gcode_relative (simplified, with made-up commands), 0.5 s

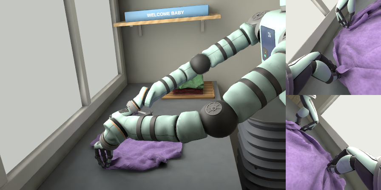R 683 68 816, 36 21 -91, 79 46 41, 0, tips 12 33 105, 18 39 104, 5 41 106. L 660 250 794, 6 -3 -100, -88 47 -7, 0, tips 13 -26 104, 18 -38 104, 4 -37 105. Base. Camera 339 958 1290, 21 -92 -32, -98 -20 -9

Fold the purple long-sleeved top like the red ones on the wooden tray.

T1 G91 G1 X1.3 Y-3.8 Z-8.0
T2 G91 G1 X0.0 Y0.0 Z0.0 A0.0 B0.0 C0.0 S0.3
